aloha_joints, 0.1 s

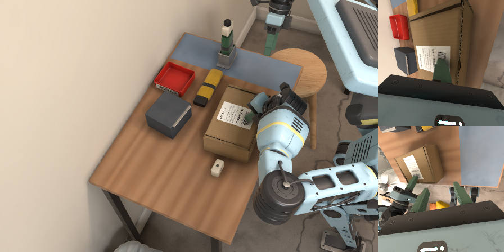R joints 141 38 -84 102 -64 77 -114, 505 -75 959, 0 47 -89, 0 -89 -47, 60. L joints -32 135 72 134 64 -69 -11, 497 134 857, 56 -16 -81, -77 24 -59, 0. Torso joints 260. Base. Camera 314 849 1944, 27 -47 -84, -91 -40 -7
[-0.560, 2.358, 1.262, 2.343, 1.112, -1.196, -0.184, 0.00, 2.455, 0.664, -1.464, 1.779, -1.114, 1.341, -1.988, 0.54, 0.260, 0.000, 0.000, 0.000]

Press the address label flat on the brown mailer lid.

[-0.568, 2.359, 1.255, 2.338, 1.112, -1.191, -0.188, 0.00, 2.454, 0.662, -1.465, 1.776, -1.114, 1.342, -1.989, 0.54, 0.260, 0.000, 0.000, 0.000]
